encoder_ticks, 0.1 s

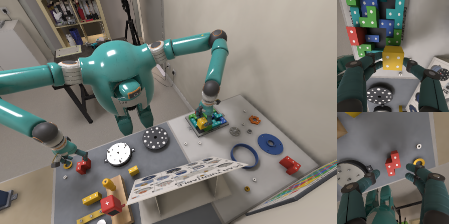R joints 114 91 -112 122 -80 68 -22, 376 -331 106, 1 -1 -100, -35 -94 1, 56, tips 0 -37 145, 12 36 146, -12 36 146. L joints 104 85 -100 111 -79 71 43, 427 329 106, 1 0 -100, 100 1 1, 38, tips 0 28 145, 12 -27 146, -12 -27 147. Torso joints 475. Base. Camera 818 -41 787, -60 25 -76, 40 91 -2
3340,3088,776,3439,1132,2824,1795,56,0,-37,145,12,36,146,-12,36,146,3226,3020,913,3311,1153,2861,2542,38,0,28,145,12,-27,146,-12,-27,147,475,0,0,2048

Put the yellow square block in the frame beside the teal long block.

3339,3087,775,3439,1132,2823,1795,57,0,-38,145,12,36,147,-12,36,146,3231,3014,904,3305,1158,2859,2542,24,0,14,141,12,-16,144,-12,-15,144,476,0,0,2048
